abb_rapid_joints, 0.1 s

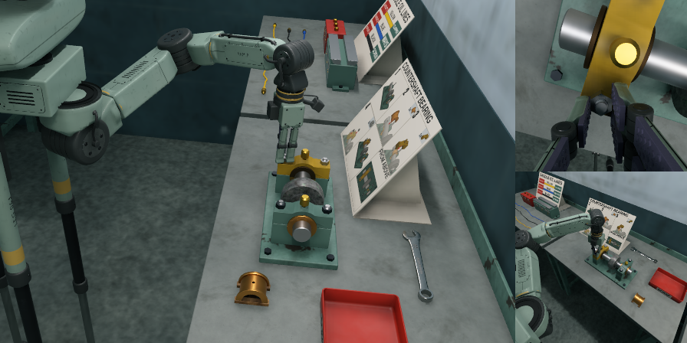R joints -65 106 75 100 -109 -102 123, 696 104 984, 0 0 -100, 32 -95 0, 18. Torso joints 619. Base. Camera 683 -1016 1651, -3 84 -55, 99 8 6
MoveAbsJ [-64.9,105.8,74.6,99.6,-108.6,-101.9,122.8], vmax, fine, tool0;
g_MoveTo 18.4;
Set_torso [619.2];
Set_base [0.0,0.0,0.0];

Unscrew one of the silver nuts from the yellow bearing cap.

MoveAbsJ [-65.6,110.0,77.7,99.1,-112.0,-98.3,92.8], vmax, fine, tool0;
g_MoveTo 0.0;
Set_torso [617.8];
Set_base [-0.1,-0.2,0.0];
